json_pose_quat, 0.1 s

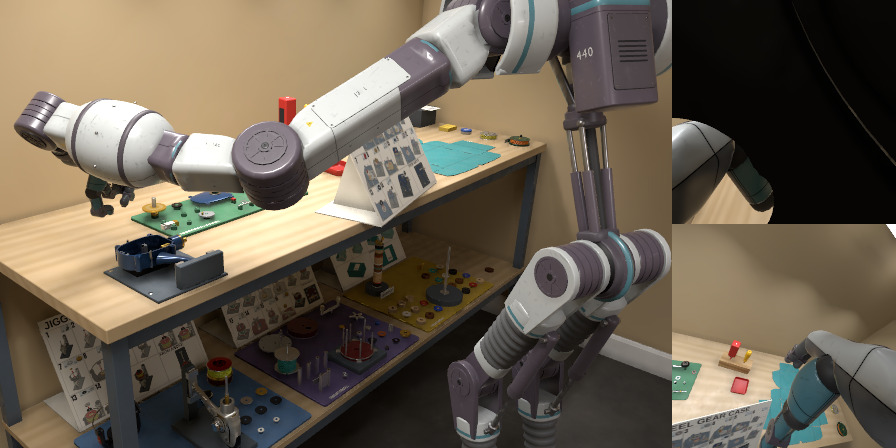R 597 68 567, 0 0 -100, 100 0 0, 119, tips 21 -14 152, 30 130 154, 6 130 155. L 398 847 105, 2 -7 -100, -70 71 -6, 15, tips 24 -33 134, 26 -83 136, 9 -54 93. Base. Camera -923 989 584, 83 -42 -37, -44 -90 3
{"right": {"position": [0.597, 0.068, 0.567], "rotation": [0.001, 0.708, 0.706, 0.001], "gripper": 0.119, "thumb": [0.021, -0.014, 0.152], "index": [0.030, 0.130, 0.154], "middle": [0.006, 0.130, 0.155]}, "left": {"position": [0.398, 0.847, 0.105], "rotation": [0.004, 0.380, -0.924, 0.037], "gripper": 0.015, "thumb": [0.024, -0.033, 0.134], "index": [0.026, -0.083, 0.136], "middle": [0.009, -0.054, 0.093]}, "base": [0.000, 0.000, 0.000]}

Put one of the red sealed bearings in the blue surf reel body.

{"left": {"position": [0.399, 0.842, 0.085], "rotation": [0.000, 0.355, -0.934, 0.028], "thumb": [0.024, -0.034, 0.134], "index": [0.026, -0.082, 0.136]}}
